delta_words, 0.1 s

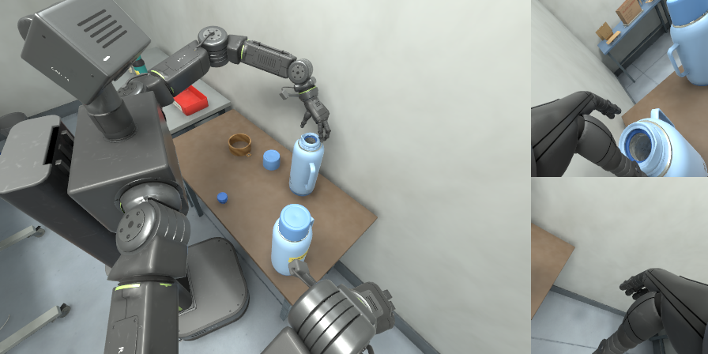R 153 473 82, 0 100 0, 93 0 38, 81, tips 13 -10 103, 18 89 104, 3 90 105, -11 90 102, -24 88 86. L 165 547 636, 0 100 0, -67 0 74, 81, tips 13 9 104, 20 -86 105, 5 -88 105, -8 -34 55, -18 -33 50. Base. Camera 872, 0 78 62, 100 0 0

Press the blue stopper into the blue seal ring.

R right 0 L left 7 up 3 near 6 cw 1t500500500i500498500m500500500r500500500l500500500 B500500500
